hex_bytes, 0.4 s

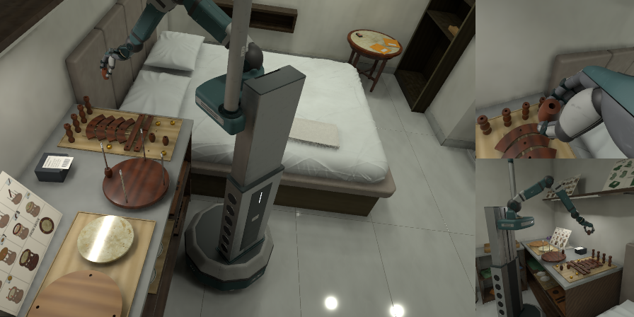R -528 899 1399, -39 88 -27, -59 -1 81, 28, tips 15 24 124, 24 67 125, 6 68 125. Base. Camera 2048, 8 71 70, 99 -11 0

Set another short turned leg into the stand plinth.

75B36588687E800719DAE800800800800800800800800800800800800
